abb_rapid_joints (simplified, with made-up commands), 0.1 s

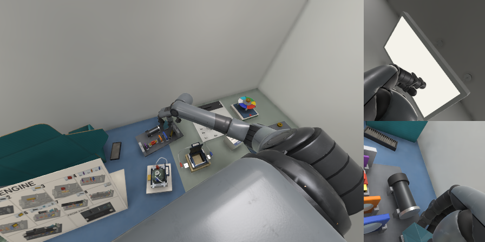R joints 16 39 -33 95 52 -51 -15, 563 -186 911, -2 2 -100, 72 70 0, 20, tips 17 28 123, 25 64 125, 6 65 124, -14 43 57. L joints 26 32 40 135 -141 19 -77, 368 298 1714, 26 -60 76, -39 -78 -48, 96, tips 17 13 122, 29 -106 123, 6 -107 125, -18 -107 121. Torso joints 830. Base. Head -30 54. Camera 114 -37 1576, 51 -29 -81, -50 -87 0
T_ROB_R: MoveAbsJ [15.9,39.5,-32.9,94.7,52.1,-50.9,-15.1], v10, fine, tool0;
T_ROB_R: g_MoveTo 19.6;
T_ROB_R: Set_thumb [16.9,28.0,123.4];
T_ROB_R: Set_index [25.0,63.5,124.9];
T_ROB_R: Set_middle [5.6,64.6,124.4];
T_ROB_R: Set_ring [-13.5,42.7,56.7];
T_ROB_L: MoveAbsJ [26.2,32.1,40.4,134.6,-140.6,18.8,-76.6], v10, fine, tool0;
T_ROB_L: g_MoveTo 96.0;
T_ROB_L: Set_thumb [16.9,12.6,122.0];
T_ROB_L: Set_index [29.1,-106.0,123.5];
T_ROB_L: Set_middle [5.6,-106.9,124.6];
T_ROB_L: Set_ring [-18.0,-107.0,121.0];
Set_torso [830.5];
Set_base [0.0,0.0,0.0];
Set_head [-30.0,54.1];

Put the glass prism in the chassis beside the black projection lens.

T_ROB_R: MoveAbsJ [15.7,39.2,-33.1,94.2,52.0,-50.4,-15.3], v30, fine, tool0;
T_ROB_R: g_MoveTo 4.2;
T_ROB_R: Set_thumb [17.9,41.0,120.4];
T_ROB_R: Set_index [25.0,58.4,123.5];
T_ROB_R: Set_middle [5.6,58.6,122.4];
T_ROB_R: Set_ring [-13.5,42.8,56.7];
